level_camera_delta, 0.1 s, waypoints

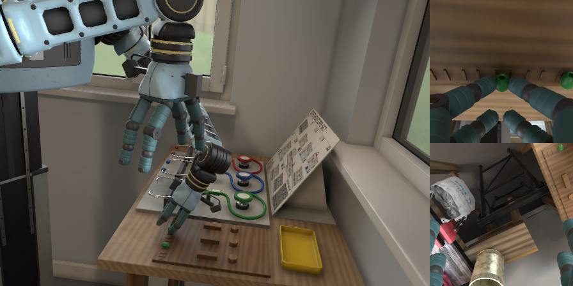R -59 188 521, 0 100 0, 55 0 84, 112, tips 19 -66 131, 19 66 131, -19 66 131, -19 -66 131. L -78 498 816, -47 88 4, -9 0 -100, 10, tips 18 13 131, 19 -12 130, -19 -10 129, -19 10 129. Base. Camera 522, 3 31 95, 100 -9 0

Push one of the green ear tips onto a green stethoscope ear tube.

R500500500500500500500 L500492500500500500490t500498499i500502499m500500500r500500500 B500500500
